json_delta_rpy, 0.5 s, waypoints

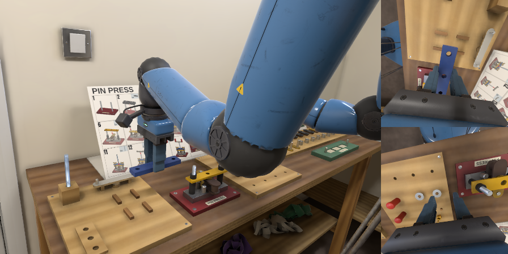R 479 -132 886, 0 0 -100, 0 100 0, 42. L 508 147 920, 1 -3 -100, 100 0 1, 30. Base. Camera 2 450 1204, 74 -60 -30, -61 -79 7

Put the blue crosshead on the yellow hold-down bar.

{"right": {"position": {"x": 5.0, "y": -25.0, "z": -35.3}, "rotation": {"roll": -0.3, "pitch": -0.3, "yaw": 0.0}}, "left": {"position": {"x": -39.0, "y": -122.6, "z": 19.9}, "rotation": {"roll": 1.6, "pitch": 0.5, "yaw": 0.1}, "grip": 0.00}, "base": {"forward": -0.1, "left": 0.1, "turn_left": 0.0}}
